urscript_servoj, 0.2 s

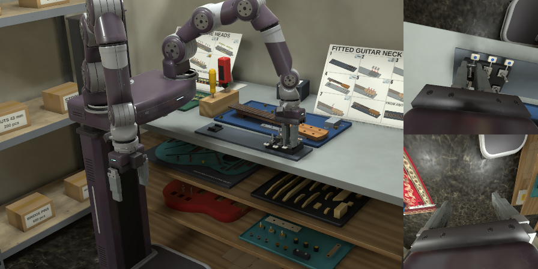R joints 32 22 28 120 0 9 -32, 301 -338 86, 0 0 -100, 0 100 0, 94. L joints 11 48 13 96 18 21 59, 486 247 48, 8 -10 -99, -100 5 -9, 20. Torso joints 748. Base. Camera 1250 -1196 767, -58 72 -39, 79 61 -5
servoj([0.5573, 0.3861, 0.4955, 2.0998, 0.0043, 0.1607, -0.5616]) # right
rq_move(0) # right
servoj([0.1963, 0.8381, 0.2227, 1.6681, 0.3210, 0.3676, 1.0241]) # left
rq_move(200) # left
set_torso([0.748])
set_base([0.000, 0.000, 0.0000])

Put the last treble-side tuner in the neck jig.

servoj([0.5566, 0.3862, 0.4953, 2.0996, 0.0029, 0.1612, -0.5595]) # right
servoj([0.1900, 0.8454, 0.2156, 1.6705, 0.2662, 0.3676, 1.0810]) # left
rq_move(217) # left
set_base([0.000, 0.000, -0.0001])
